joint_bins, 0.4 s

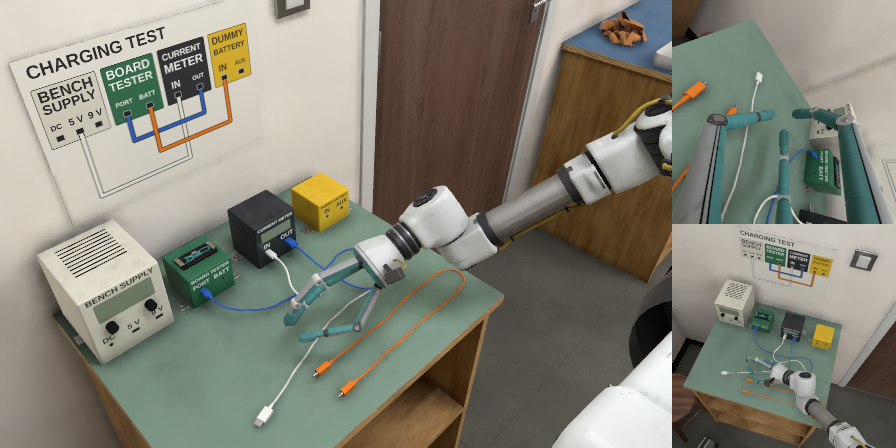R joints 72 58 -115 100 -3 25 115, 529 -54 880, 18 88 -45, 88 6 47, 30, tips 0 -21 199, 18 10 200, -19 11 200. Torso joints 387. Camera 13 280 1593, 60 -49 -64, -64 -77 -1

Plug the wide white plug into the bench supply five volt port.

151 102 106 104 106 175 139 45 128 128 128 128 128 128 128 128 128 128
